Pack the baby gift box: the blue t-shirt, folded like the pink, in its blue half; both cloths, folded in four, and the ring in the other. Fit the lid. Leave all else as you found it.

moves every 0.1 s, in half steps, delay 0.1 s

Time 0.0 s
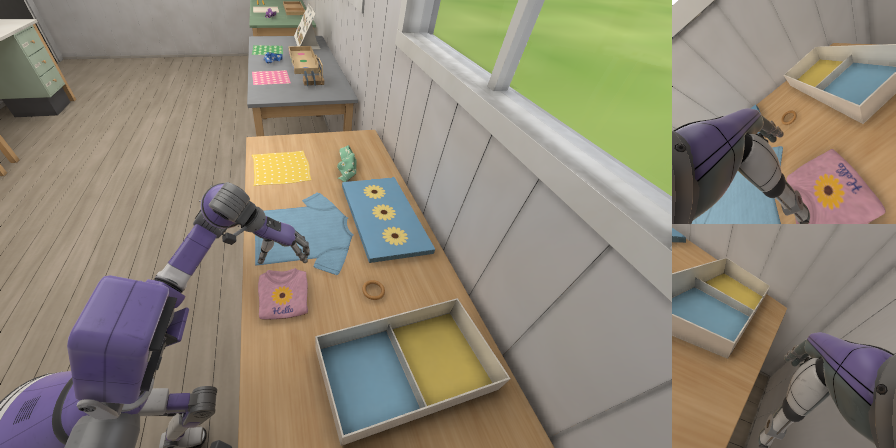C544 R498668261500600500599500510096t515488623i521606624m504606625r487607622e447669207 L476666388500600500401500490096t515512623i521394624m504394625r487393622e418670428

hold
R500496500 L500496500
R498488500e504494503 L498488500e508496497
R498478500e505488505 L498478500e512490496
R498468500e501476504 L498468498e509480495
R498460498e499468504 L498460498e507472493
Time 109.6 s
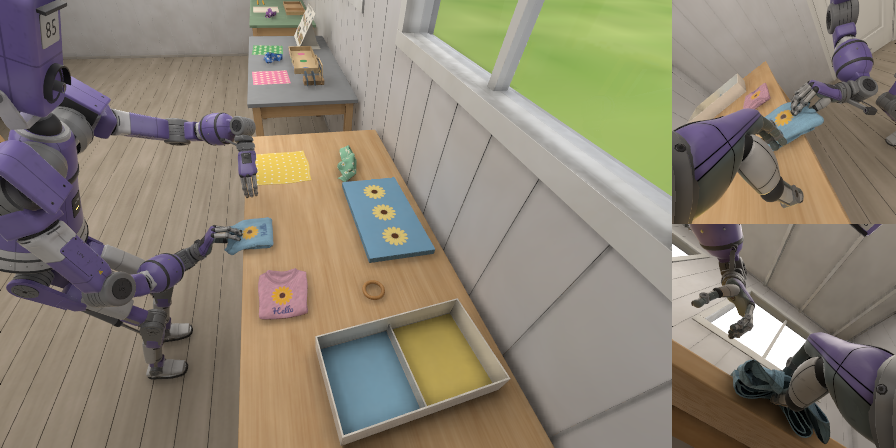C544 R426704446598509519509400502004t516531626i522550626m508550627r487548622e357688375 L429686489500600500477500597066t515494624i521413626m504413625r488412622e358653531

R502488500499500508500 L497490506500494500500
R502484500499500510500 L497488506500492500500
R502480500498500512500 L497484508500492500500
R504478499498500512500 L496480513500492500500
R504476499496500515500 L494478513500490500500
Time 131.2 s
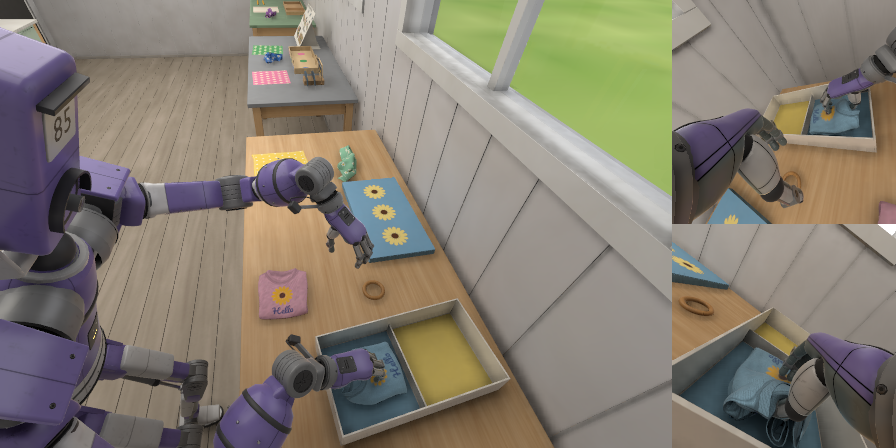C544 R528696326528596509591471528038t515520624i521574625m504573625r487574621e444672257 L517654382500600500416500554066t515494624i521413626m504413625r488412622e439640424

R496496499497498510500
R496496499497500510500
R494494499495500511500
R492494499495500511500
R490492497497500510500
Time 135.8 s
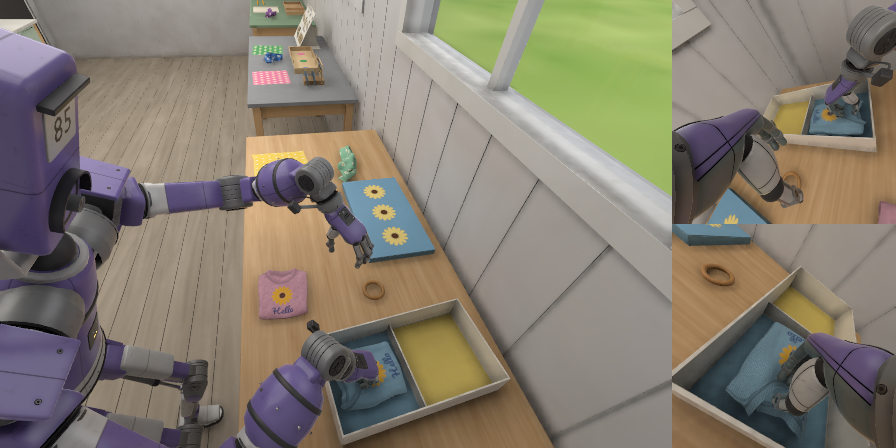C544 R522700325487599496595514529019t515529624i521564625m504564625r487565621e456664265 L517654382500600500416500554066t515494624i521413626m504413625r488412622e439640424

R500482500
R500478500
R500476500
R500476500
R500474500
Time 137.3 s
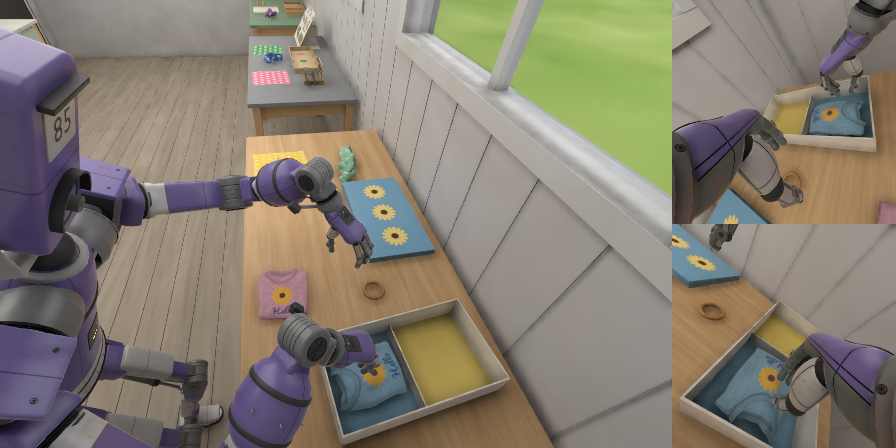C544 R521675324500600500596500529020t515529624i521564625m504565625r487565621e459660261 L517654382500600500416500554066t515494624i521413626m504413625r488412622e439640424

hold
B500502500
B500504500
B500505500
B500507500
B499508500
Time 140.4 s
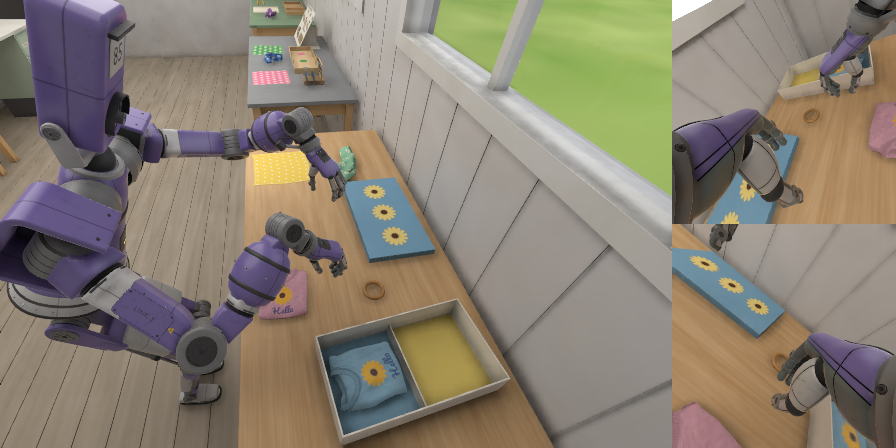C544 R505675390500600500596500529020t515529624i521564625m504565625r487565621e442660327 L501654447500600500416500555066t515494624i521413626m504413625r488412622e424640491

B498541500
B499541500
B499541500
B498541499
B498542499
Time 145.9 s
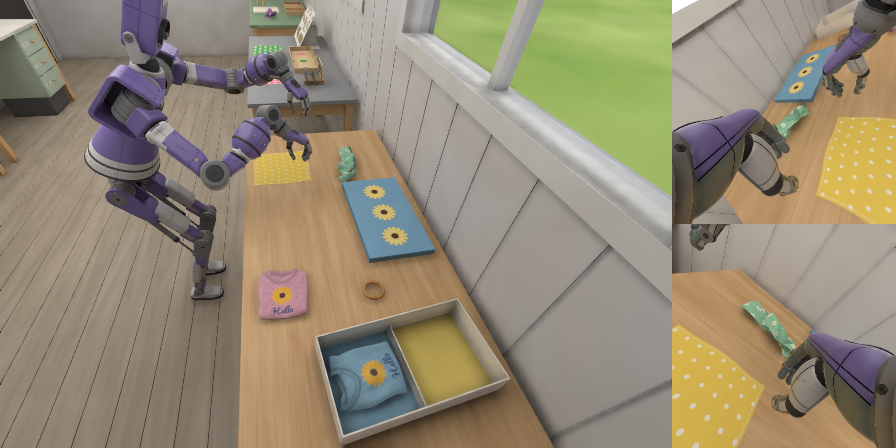C544 R474678534500600500596500528025t515527624i521567625m504567625r487567621e409660472 L469659589500600500411500547032t515478625i521431626m504431625r488430622e390643633

R514524514 L502538500500478500500t500497500
R516524514500502498500 L502540500500478500500t500496499i500505499m500503499
R516526512500502498500 L502544502500480500500t500498500i500501500m500501500
R512526513500502500500 L502544502500480498500
R511526511500502500500 L500544500500478498500
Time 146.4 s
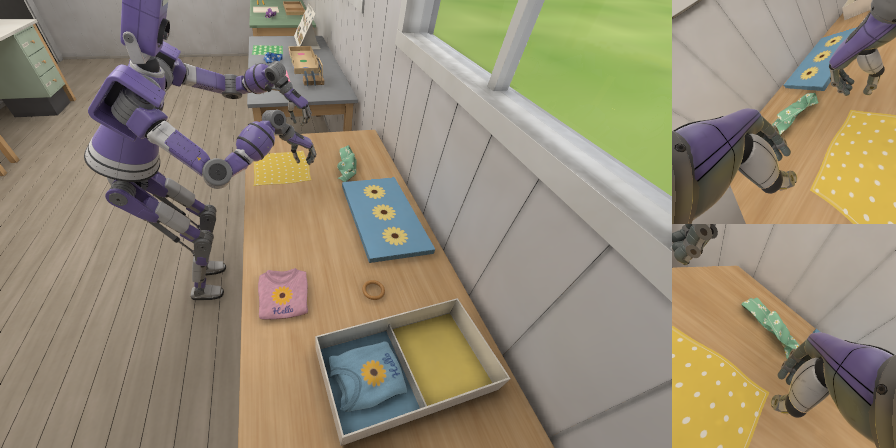C544 R478685537500600500597500526025t515527624i521567625m504567625r487567621e409661475 L470670590499600500404500529024t515473624i521434625m504434625r488433621e387649632

R511526509 L500544500500478500500
R509530509500504500500 L500548500500480500500
R507530509 L502548500502480500500
R505530507 L502548502502478500500
R504530503502502498500 L500548502500478500500
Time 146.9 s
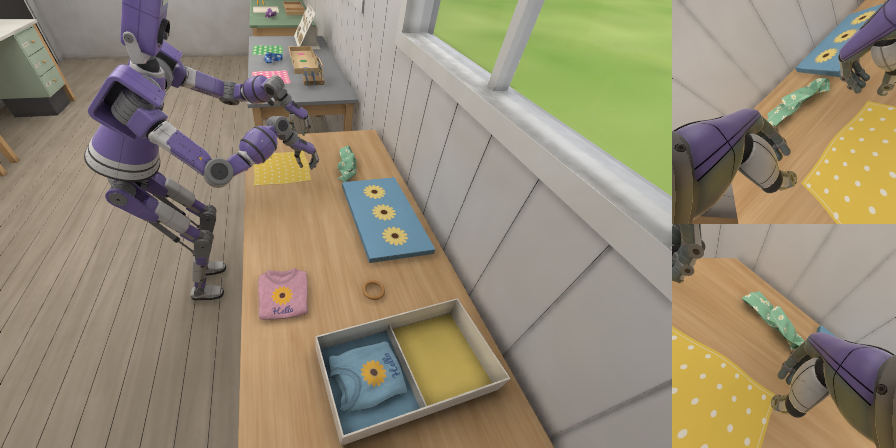C544 R480692540500600499597501524025t515527624i521567625m504567625r487567621e409663479 L470682590500600500400500509025t515473625i521434626m504433625r488433621e384655630

R502532502 L500552500500480500500
R500530502500502500500 L500552500500482500500
R500530502 L500554500500484500500
R498530502 L500550500500490498500
R498530500 L500550500
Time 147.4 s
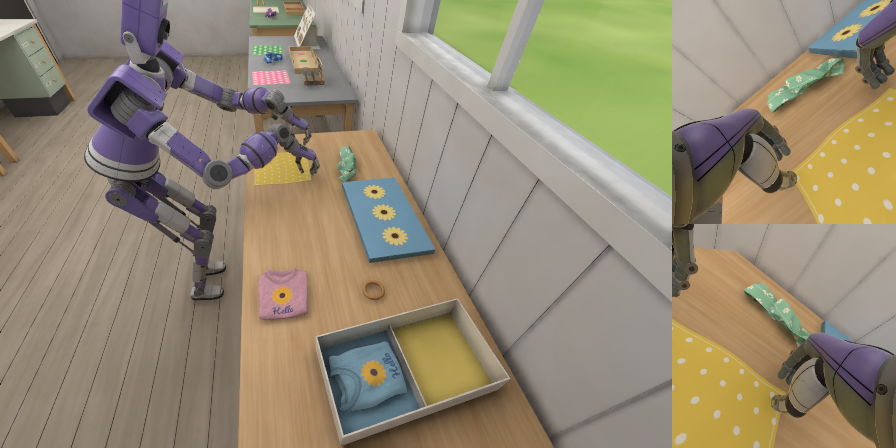C544 R481700540500600500597500522025t515527624i521567625m504567625r487567621e407666480 L470696590500600500400500492025t515473625i521434626m504433625r488433621e382661626

R500524500 L500544500e492510497
R500518500 L500538500e496506499
R500514500 L500526500
R500510500 L498518500
R500506500 L498510500
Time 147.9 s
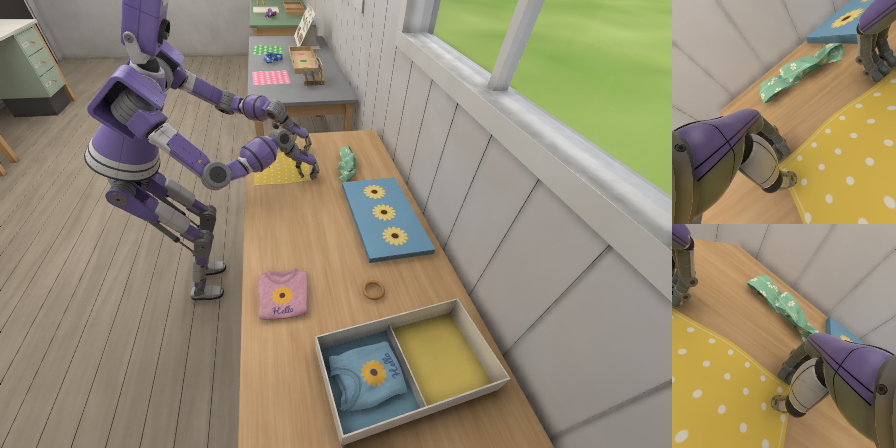C544 R481705541500600500597500522025t515527624i521567625m504567625r487567621e405668481 L470705590500600500400500492025t515473625i521434626m504433625r488433621e380664625

L500504500
hold
hold
R498504498501500496500t500505500i500497500m500495500r500495500 L498504500502500498500t500495500i500506500m500505500r500504500
R496504499501500494500 L494504499501500494500
R494506497i500496500m500495500r500495500 Lt500495500i500507500m500505500r500504500
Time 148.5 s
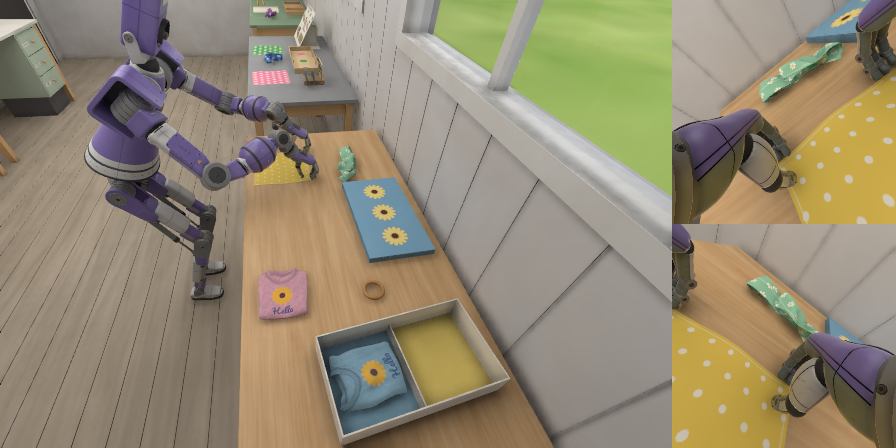C544 R480705541502600500597498522021t515528624i521565625m504564625r487564621e405668480 L470706590502600500400502492020t515472625i521436626m504436626r488435621e379665625

R496506499500500498500t500504500i500496500m500495500r500495500 L496504501t500495500i500507500m500505500r500504500
R496506499t500504500m500495500r500495500 L496506501t500495500i500507500m500505500r500504500
R496506499i500496500m500495500r500495500 L494506501t500495500i500507500m500506500r500504500
R496506497t501504500i500496500m500495500r500495500 L494506501t500494500i500507499m500506500r500504500
R496506497t500504500i500496500m500495500r500495500 L496506501t500494500i500508498m500506500r500504500
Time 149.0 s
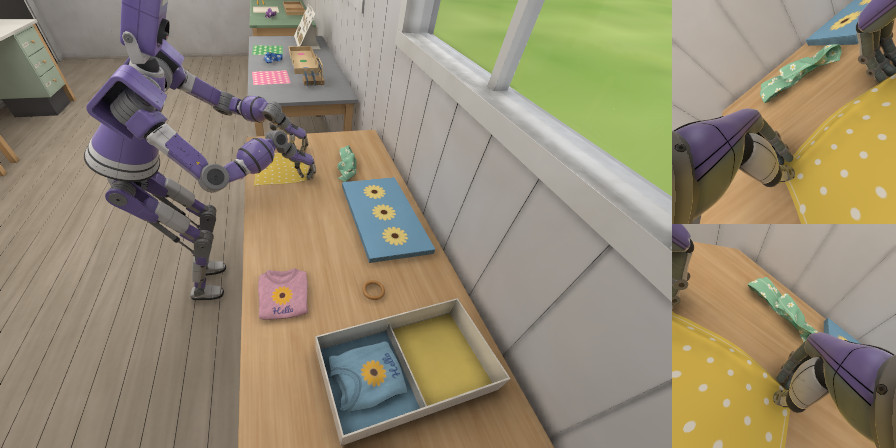C544 R479705540503600500597497522009t515534624i521560625m504557625r487557622e403669479 L468705590503600500400503492005t515465625i521446627m504444626r488441621e377666626

R498506498t500504500i500496500m500495500r500495500 Lt500494499m500506499r500504500
Rt500504500i500496500m500495500r500495500 Lt500493499m500506499r500504500
Rt500504500i500496500m500495500r500495500 Lt500492499m500506499r500504500
Rt500505500i500495500m500495500r500496500 L498506502m500502499r500504500
Rt500501500i500495500 Lt501486495i499506498m500505497r500506500
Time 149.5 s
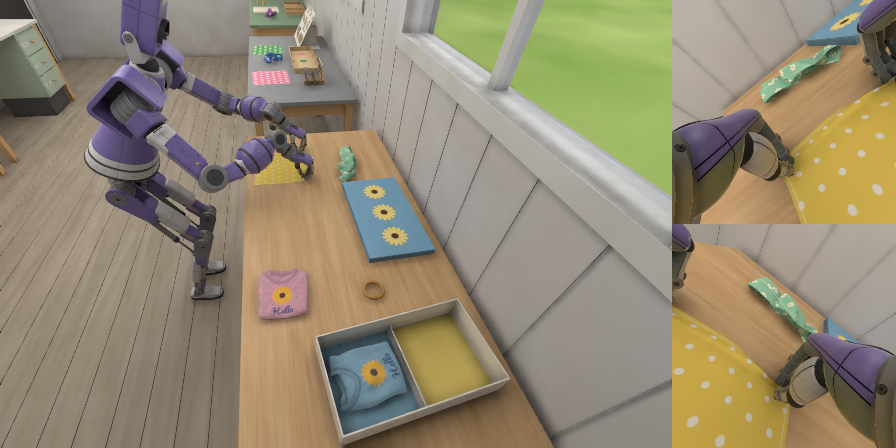C544 R479705540503600501597497522000t515538625i521555626m504550626r487549622e403669479 L468705589504600500400504492000t515461626i521451625m504448627r488447621e377666626

R500508498500500500500i500494499 Lt503475489i498513494m501509495
R500508498t500505499i500495499 Lt504467483i497519491m501513493
Rt501517495i499492497m501494497
Rt503528489i498486494m501491495 Lt505471485
Rt504536483i498481491m501488493 Lm501510495
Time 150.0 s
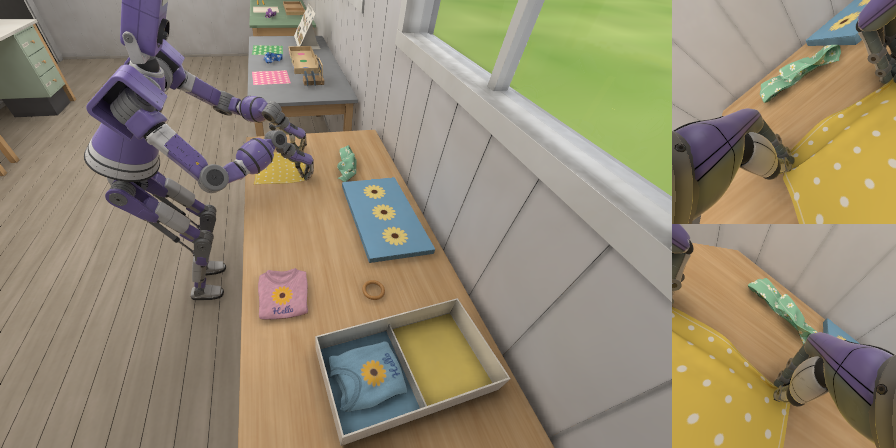C544 R479705540504600501597496522000t515537625i521551626m504549627r487547622e403669479 L468706589504600500400504492000t514455623i522450625m504450625r488453621e377666626

hold
Li496519491
R500508498
L500504502t504473486
L500498502496500499500t503485492i498506497m501500498r499493501
L498492502490500497500t501509500i499490500m501489500r499483502
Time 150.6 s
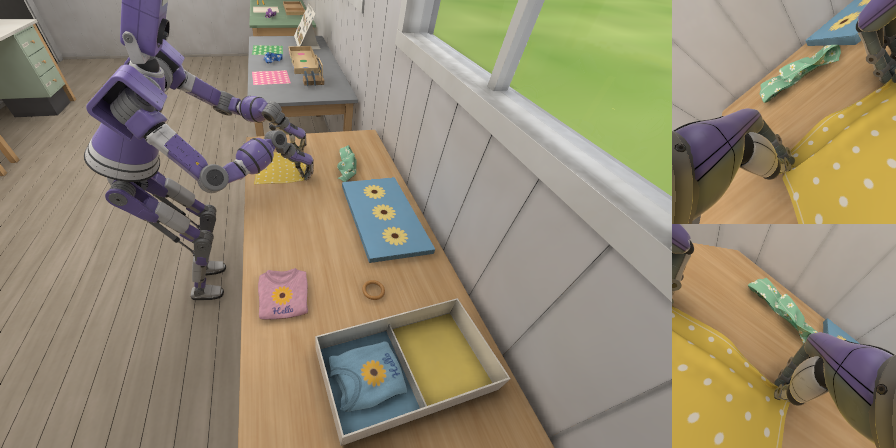C544 R479705540504600501597496522000t515539625i520553626m505548626r487547622e403669479 L468705589504600500400504492000t514455623i522451625m503452625r488452621e377666626

L498488502487500496500t501523502i500477500m500477502r499475501
L502486502487500496500t501525502i500480500m501480501r501482499
L502492498t500520501i500483500m500487500
L500496498496500501500i499493499m500492499r501494499
Lt500504500m500495500r500496500
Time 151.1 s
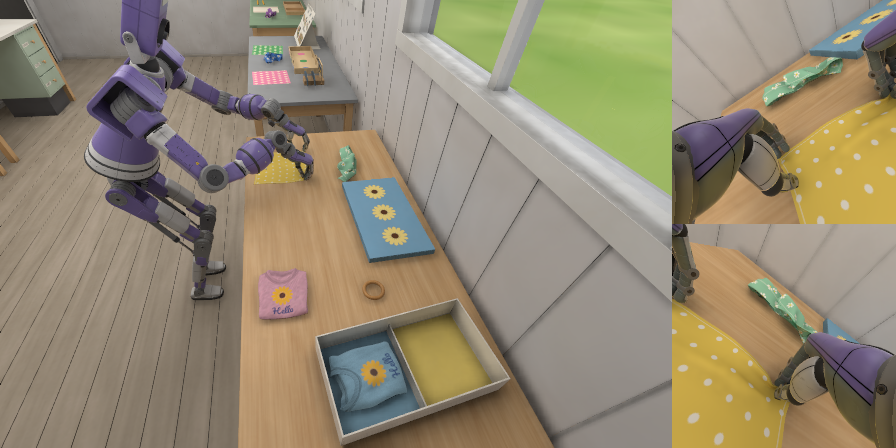C544 R479705540504600501597496522000t515539625i520553626m505548626r487547622e403669479 L468703589506599491401506491038t515480625i521426626m504428625r488428621e375666628

Lt500501500
L500502500
L500502498
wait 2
L500500498
L500502498
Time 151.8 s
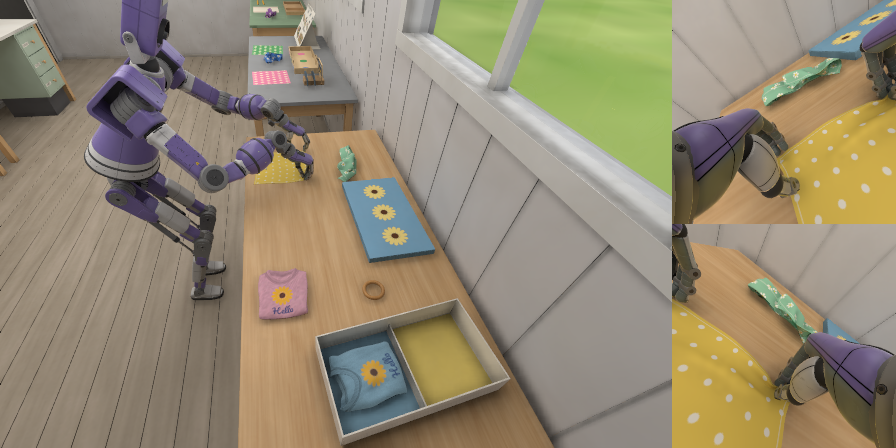C544 R479705540504600501597496522000t515539625i520553626m505548626r487547622e403669479 L467703589506599490401505491043t515482624i521424625m504424625r488424622e375666628

L500506498
L502508500
L502510500
L500510500
L500510500
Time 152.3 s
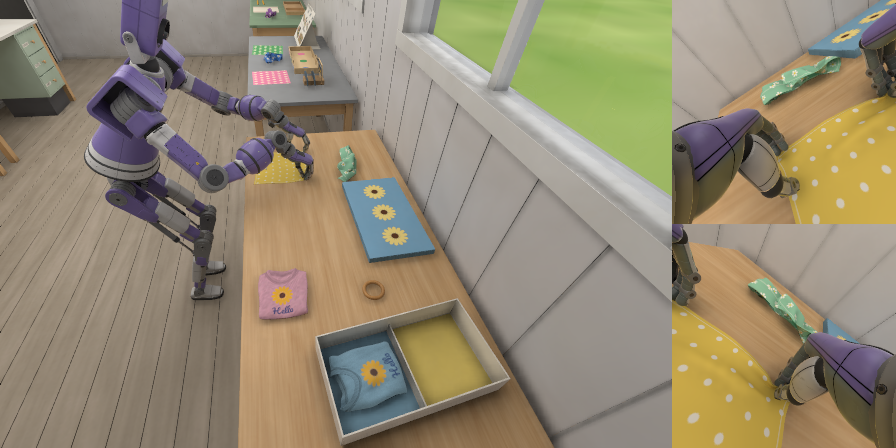C544 R479705540504600501597496522000t515539625i520553626m505548626r487547622e403669479 L467705588506599490401505491043t515482624i521424625m504424625r488424622e375667628

L502510500
hold
L500506500
Lt500499500
hold
Lt500496500i500502501m500503500r500503500
Lt500495500i500504501m500505500r500505500
L498506500i500504500m500505500r500505500
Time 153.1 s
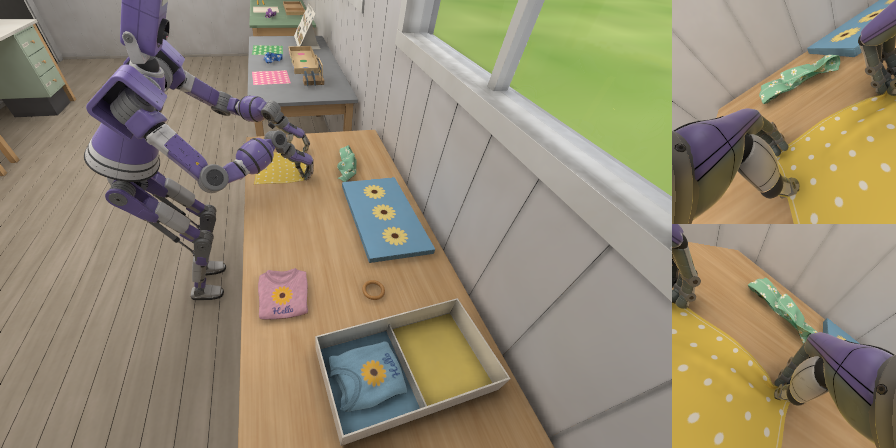C544 R479705540504600501597496522000t515539625i520553626m505548626r487547622e403669479 L467705588506599490400505491042t515482624i521424625m504425625r488425622e374667628

Lt500495500i500506500m500505500r500505500
L496506501i500506500m500505500r500505500
Lt500496500i500505500m500505500r500505500
L498506500t500495500i500506500m500505500r500505500
L498506500t500495500i500506500m500505500r500505500
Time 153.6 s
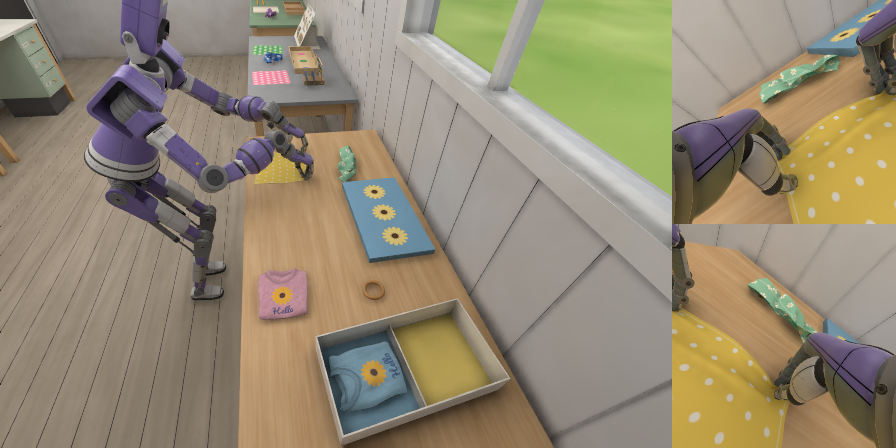C544 R479705540504600501597496522000t515539625i520553626m505548626r487547622e403669479 L466705588506599490400505491029t515477624i521433626m504433626r488433622e374668628

L496506501t500495500i500506500m500505500r500505500
Lt500495500i500506500m500506500r500505500
L498506502t500494500i500506500m500506500r500505500
L496506503t500494500i500506500m500506500r500505500
L496506501t500494500i500507500m500506500r500505500
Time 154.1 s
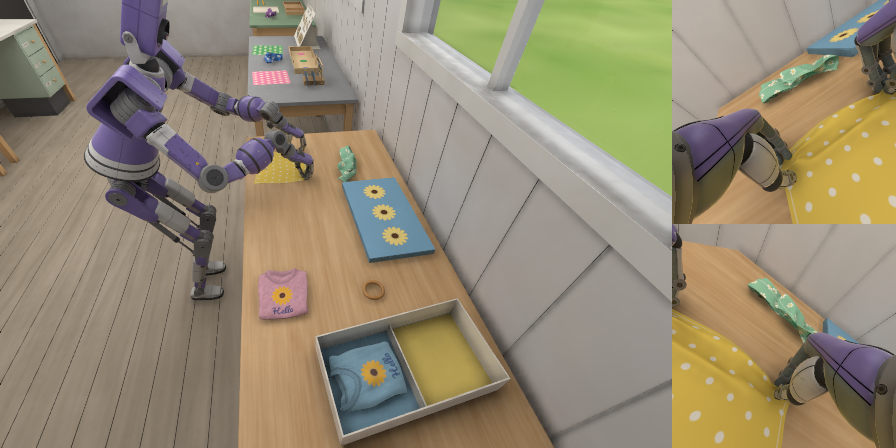C544 R479705540504600501597496522000t515539625i520553626m505548626r487547622e403669479 L466705588506599490400505491014t515471625i521442626m504442626r488441622e373668628

L496506501t500494500i500507500m500506500r500505500
Lt500494499i500508498m500505499r500505500
Lt500493500m500505500r500505500
L498506500t500493500m500505500r500505500
Lt500491497i500505498m500502499r500504500
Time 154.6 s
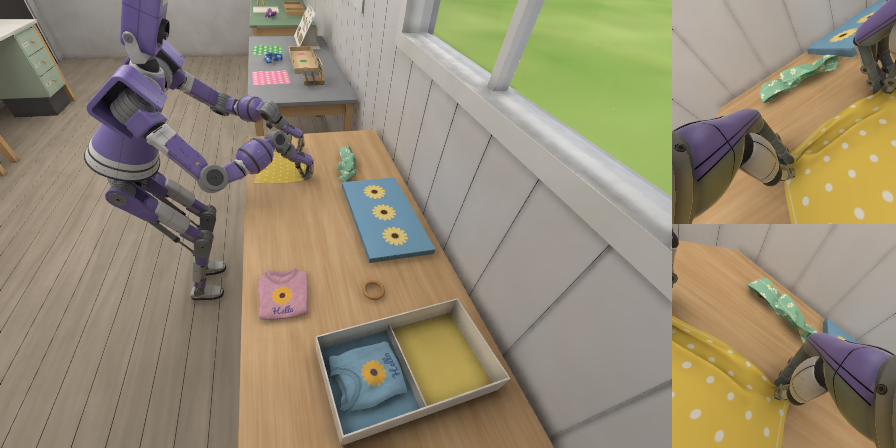C544 R479705540504600501597496522000t515539625i520553626m505548626r487547622e403669479 L465705588506599490401505491000t515465625i521450626m504450625r488449622e373668628

Lt502478492i499513495m500507497
Lt503467485i497520491m501510495
Lt504465484i496521490m501510495
hold
hold
